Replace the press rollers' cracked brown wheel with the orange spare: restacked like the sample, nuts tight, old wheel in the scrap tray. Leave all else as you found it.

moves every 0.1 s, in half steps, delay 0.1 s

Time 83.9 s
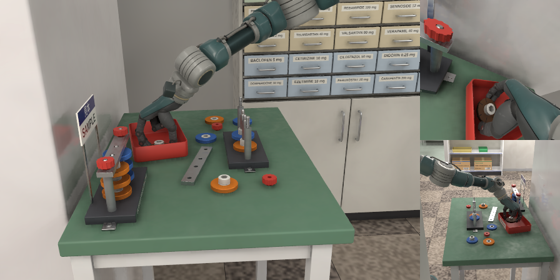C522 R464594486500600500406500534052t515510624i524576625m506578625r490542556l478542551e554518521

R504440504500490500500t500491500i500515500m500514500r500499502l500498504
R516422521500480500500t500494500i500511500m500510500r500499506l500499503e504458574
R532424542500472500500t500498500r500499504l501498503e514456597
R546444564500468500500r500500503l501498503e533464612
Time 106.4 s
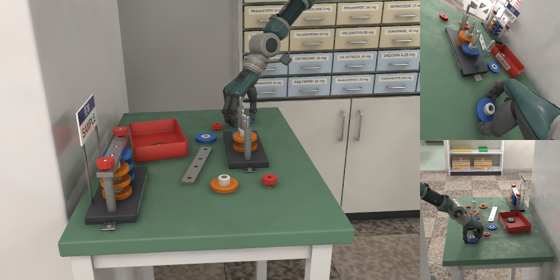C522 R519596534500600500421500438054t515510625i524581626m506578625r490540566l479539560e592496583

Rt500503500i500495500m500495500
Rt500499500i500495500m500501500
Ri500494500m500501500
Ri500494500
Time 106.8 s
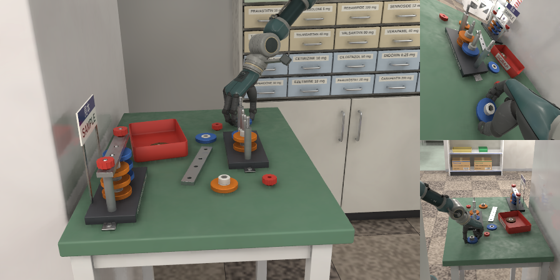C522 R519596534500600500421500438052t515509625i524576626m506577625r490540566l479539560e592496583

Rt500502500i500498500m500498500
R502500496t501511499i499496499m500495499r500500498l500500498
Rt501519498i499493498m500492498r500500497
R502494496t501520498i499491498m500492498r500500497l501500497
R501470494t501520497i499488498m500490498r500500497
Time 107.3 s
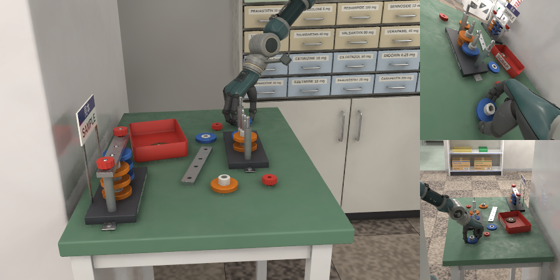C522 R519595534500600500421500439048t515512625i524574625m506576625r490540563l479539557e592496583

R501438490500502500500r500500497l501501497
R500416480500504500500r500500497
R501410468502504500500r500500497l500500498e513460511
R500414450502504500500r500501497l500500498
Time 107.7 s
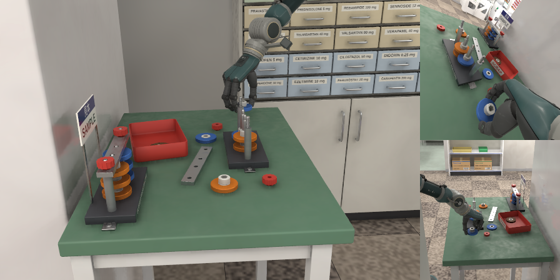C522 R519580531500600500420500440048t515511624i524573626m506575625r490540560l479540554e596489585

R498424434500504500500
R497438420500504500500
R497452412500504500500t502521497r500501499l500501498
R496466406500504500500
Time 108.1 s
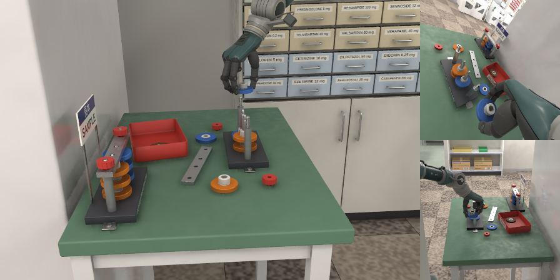C522 R518565512500600500418500443048t515511624i524573626m506575625r490541557l479541552e591487583

R498480402500504500500
R498498400500504500500r499501499l500501499e439516461
R498514406500504500500e438522455
R498526432500506502500
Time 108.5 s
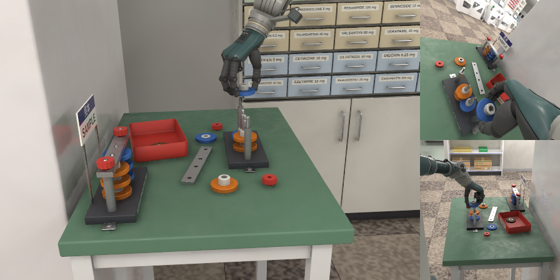C522 R517566492500600500416500445048t515511624i524573626m506575625r490542556l478542551e578490575

R501532460
R502522482
R503508492
hold
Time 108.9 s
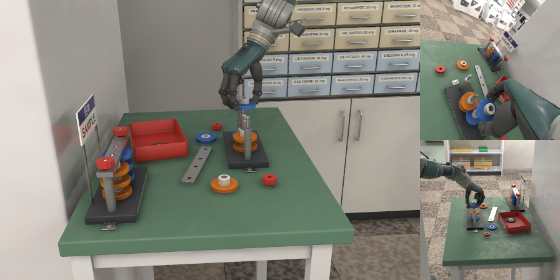C522 R517570488500600500415500447048t515511624i524573626m506575625r490542556l478542551e575495571

R502500498500500500500
hold
hold
hold
R502498498
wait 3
R500502500500504500500
R500506500500506500500
R502512498t503520497i498489498m499490497r500501500
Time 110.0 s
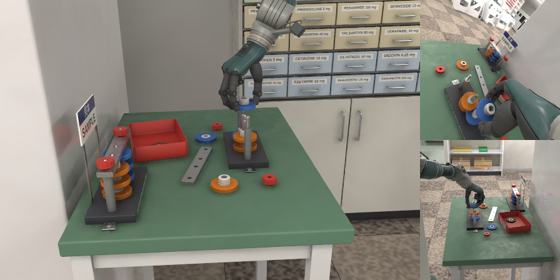C522 R517571489500600500414500449048t515511624i524573626m506575625r490542556l478542551e575496571

R502518496
R502522498
R502524498
R504524498
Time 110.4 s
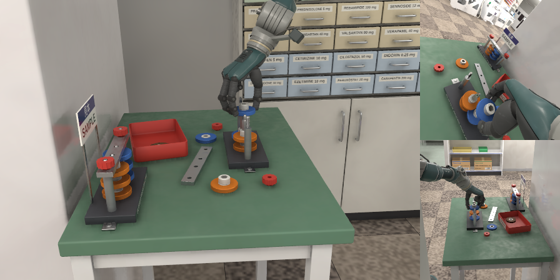C522 R516574489500600500414500449048t517512624i524574626m506575625r490543556l478542551e574499570

R506528499
R504528500t500520498
R504530500
R504522500
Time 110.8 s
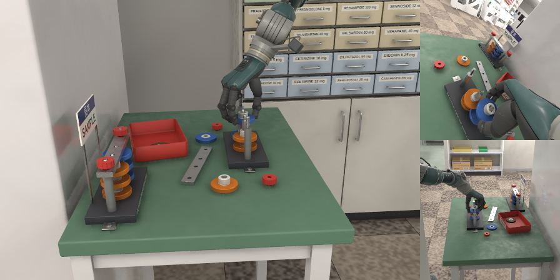C522 R516580488500600500414500449048t516512624i524574626m506575625r490543556l478542551e575502569

R504510500
hold
hold
R504504500t500515498i499491498m500492498
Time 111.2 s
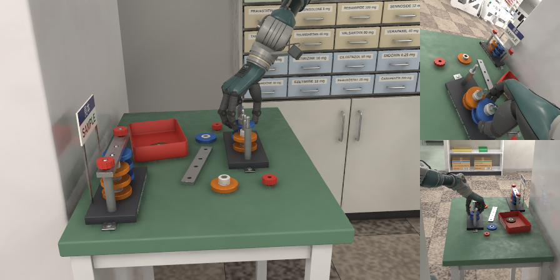C522 R516582488500600500414500449048t516512625i524574626m506575625r490543556l478542551e575503569

Rt500505500i500497500m500497500
R504504500t500499500i500501500m500501500
Rt500499500i500501500m500501500
Rt500498500i500501500m500501500
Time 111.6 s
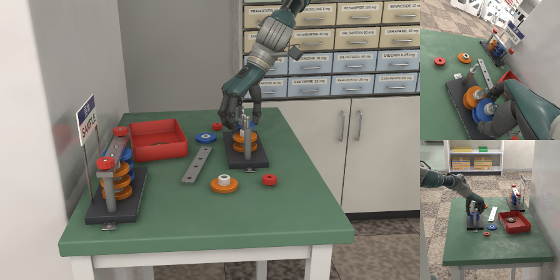C522 R517583489500600500414500449052t516510625i524577626m506578626r490543556l478542551e575503569

R504494498t500497500i500502500m500501500
R504466498t500495500i500506500m500506500r500499501l500499501e496476504
R499436494t500491500i499515499m500513499r500500503e493456507
R494418474t499494500m500512499r500499504l500499504
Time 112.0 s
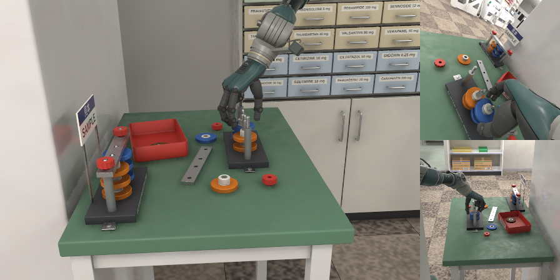C522 R517576488500600500414500449065t516505625i524584626m506585625r490542557l478541551e574499570

R490416453t499498500i500507500m501506500
R484432427r500497504l501499506
R476454410i500499500r500498504
R474478400r500498503l501499504e438498425
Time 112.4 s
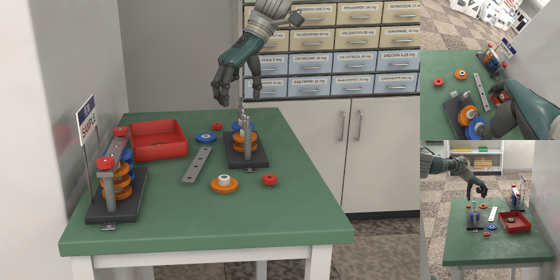C522 R512561471500600500414500449073t515503625i524591626m507591625r490540563l478539558e565494562

R475496398r500500502e441506417
R478514400r500500502e449516414
R478530404
R479550411r500501501
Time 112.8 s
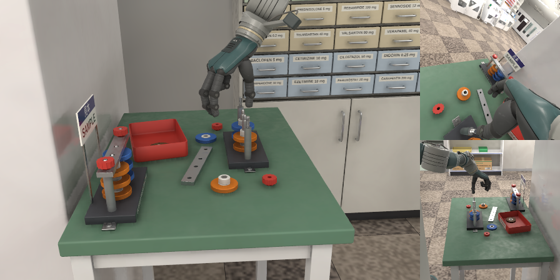C522 R507564452500600500414501449073t515503625i523591625m507591625r490539565l479539559e553497543

R481564419
R487580437
R492588454e499552442
R496578474
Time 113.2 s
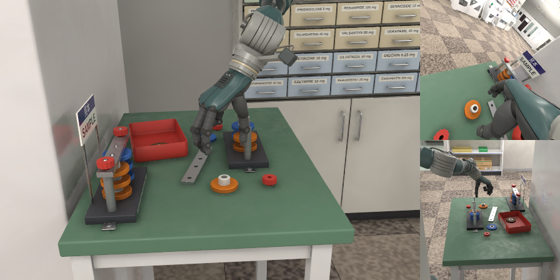C522 R504582438501600500414501449073t515503625i523591625m507591625r490540566l479539559e551508527

R499560488
R502536496
hold
R502502500
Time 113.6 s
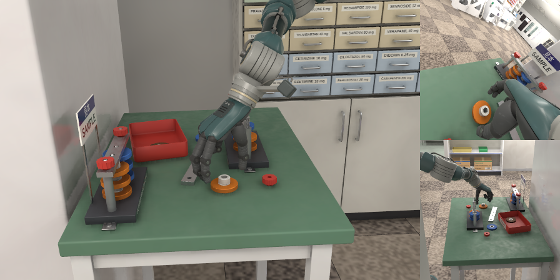C522 R503589437500600500414500449073t515503625i523591625m507591625r490540566l479539559e552513524

hold
hold
hold
R500514500500490500500t500503500i500495500m500495500
R500528500500482500500
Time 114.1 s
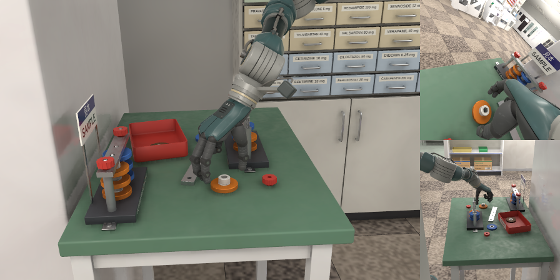C522 R504589437500600500414500448073t515503625i523590625m507590625r490540566l479539559e552513524

R500532500t500503500i500495500m500495500
R502526498500496500500t500503500i500495500m500495500
R504514498t500503500i500495500m500495500
Rt500503500i500495500m500495500
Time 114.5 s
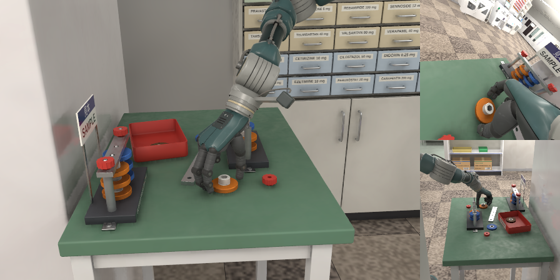C522 R503596437500600500419500442060t515507625i523582625m506583625r490540566l479539559e553516523

Rt500503500i500495500m500495500
Rt500503500i500495500m500495500
Rt500504500i500495500m500495500
Rt500504500i500495500m500495500
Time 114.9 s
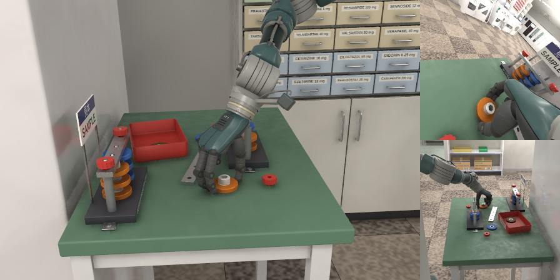C522 R503596437500600500419500442052t515510625i523577625m506577625r490540566l479539559e553516523

Rt500500499i500499500m500499500
Rt501507499i500497499m500497499r500500499l500500499
Rt501516499i500494499m500494498r500500497l500500497
Rt501520498i499492499m500492498l501500497
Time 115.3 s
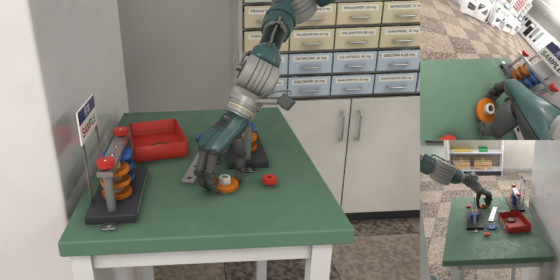C522 R503596437500600500419500442049t515511624i524576625m507576625r490540564l478539558e553516523

Ri499492499r500500497
Rt501520497i499489498m499489497r500500497l501501498
R500496498l501501498
R500472500r500500497l500500498e493478507
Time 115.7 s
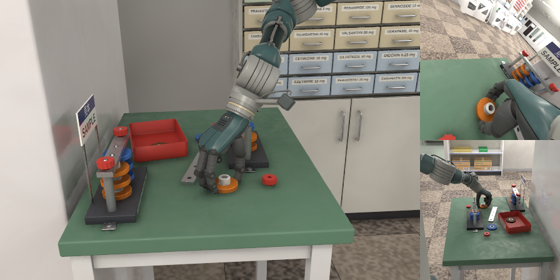C522 R503595437500600500419500442049t515512624i524575625m506576625r490540561l479540555e553516523

R502442502500502500500l500500498e487462515
R507420511m500490498r500501497l500500498e488452529
R510412525502502500500e494448543
R515414541500502500500r500501498l500501498e501448556
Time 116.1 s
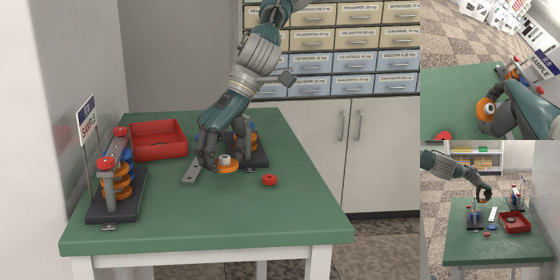C522 R504580440500600500418500443049t515512624i524575625m506576625r490541558l479540553e551506529

R520424552500502500500e507450564
R523436564500502500500
R528448574500502500500r499501499l500501499
R531464582502504500500
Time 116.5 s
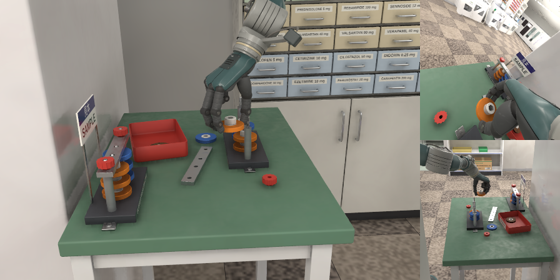C522 R510565457499600500417499445049t515512624i524575625m506576625r490542556l478541551e555497545

R533480586e540476575
R531498586500502498500e548486574
R531514580500502498500e550494566
R523526556e538508543
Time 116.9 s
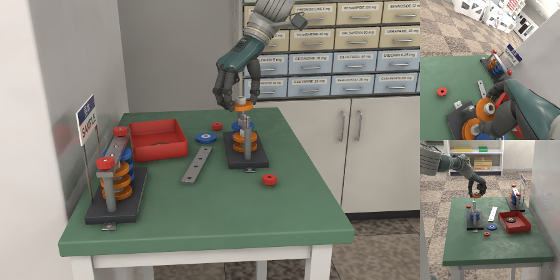C522 R516566475500600500415500447049t515512624i524575625m506576625r490542556l478542551e565494562

R515532531502502500500e522514522
R507524511
R502510502
hold
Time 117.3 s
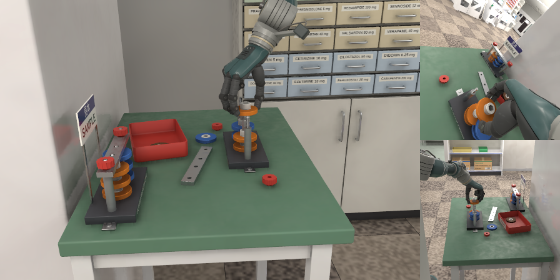C522 R517570478500600501415500447049t515512624i524575625m506576625r490542556l478542551e568496564

hold
hold
R502502500500496500500
R502506500500492500500
R502514500
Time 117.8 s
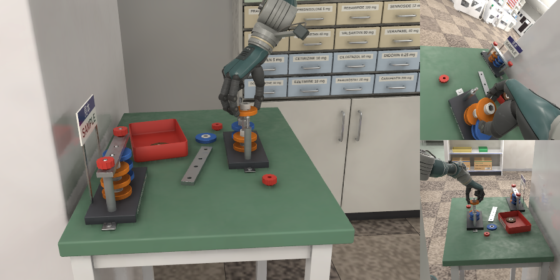C522 R517570478500600500416500445049t515512624i524575625m506576625r490542556l478542551e568496565

R504522498
R504526496
R502524498
R502524498
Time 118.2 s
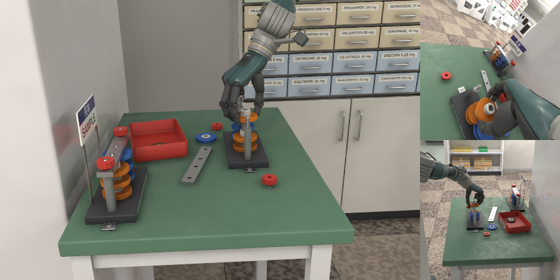C522 R517576478500600500417500444049t515512624i524575625m506576625r490542556l478542551e568499564

R504524498500500500500
R504516498
hold
R504502500
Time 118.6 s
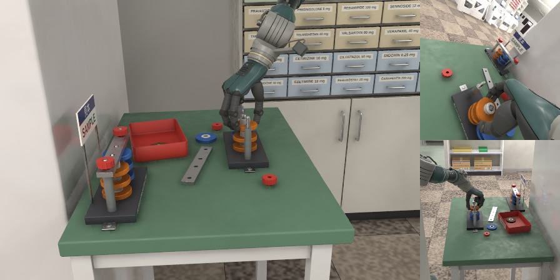C522 R517579478500600500417500444048t515512624i524575625m506576625r490542556l478542551e568502563

hold
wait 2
R502502498t500510499i499494499m500494498
R502504498t500499500i500499500m500499500
Ri500501500m500501500
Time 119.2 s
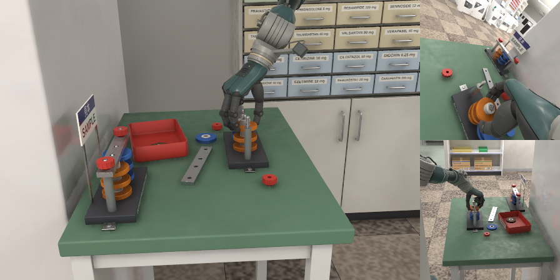C522 R517580478500600500417500444050t515511624i524576625m506577625r490542556l478542551e568502563

Rt500499500i500502500m500502500
Rt500499500i500502500m500502500
R504494498t500498500i500502500m500502500
R502466498500496500500t500493500i500509500m500510500r500500503l500499503
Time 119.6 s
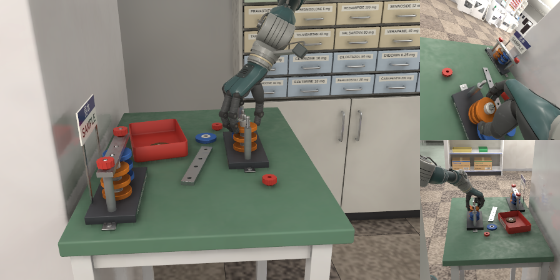C522 R517580478500600500417500444054t515510624i524578625m506579626r490542556l478542551e569502563

R498438500500492500500t500492500i500511500m500511500r500499504e497452510
R487432513500488500500t500495500r500498507l501498506e499438514
R474450528500482500500t500499500
R458490546500480500500r500500504l500500503
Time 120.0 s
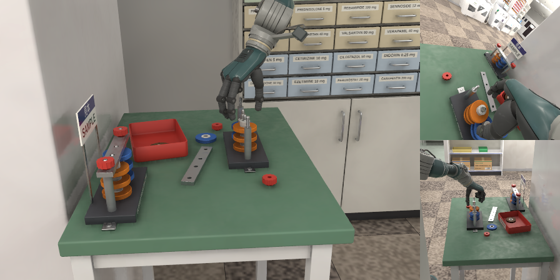C522 R515568480500600500421500438072t515503624i524589625m506590626r490540562l478540556e569491566

R449528556500478498500r500500502l500500502
R445554561500478498500r500500502
R447564557498478500500
R452572552500478502500l501500501
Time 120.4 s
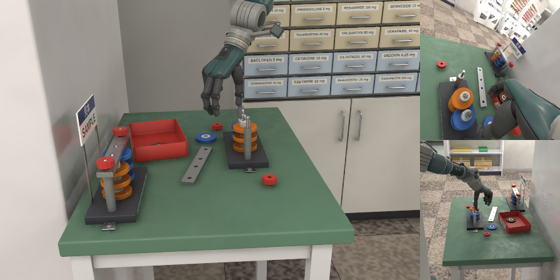C522 R502577495501600500434500425072t515503624i524590625m506590626r490540565l478539559e567490565

R458572548500478502500
R469562537500478500500
R480548524500480500500
R491526509500488502500
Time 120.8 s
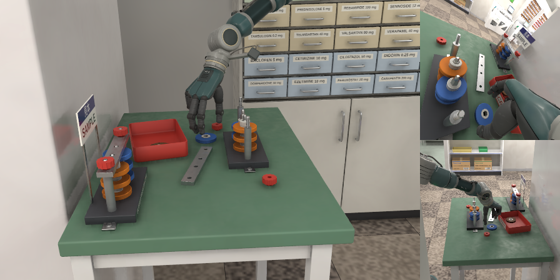C522 R494589503501600500444501417072t515503624i524590625m506590626r490540566l479539559e568505561

R498510502
R502500498500498502500
hold
hold
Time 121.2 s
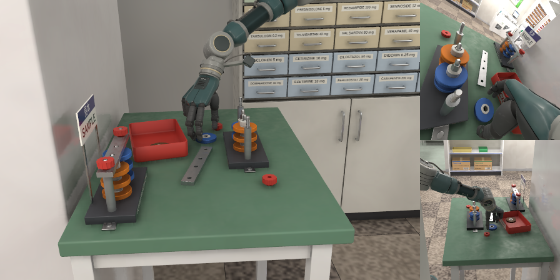C522 R493592504500600500448500415072t515503624i524590625m506590626r490540566l479539559e568507561

hold
R502506496500504500500t500506500i500495500m500495500
R499514494500506500500
R499516494t500505500i500495500m500495500
R502512496t500505500i500495500m500495500
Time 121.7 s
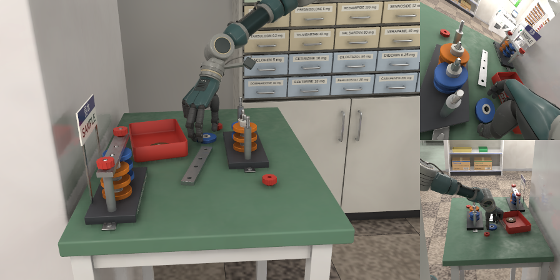C522 R493594503500600500446500416062t515508624i524585625m506586626r490540566l479539559e568508560

R502508498t500505500i500495500m500495500
Ri500495500m500495500
Rt500504500i500495500m500495500
Rt500504500i500495500m500495500
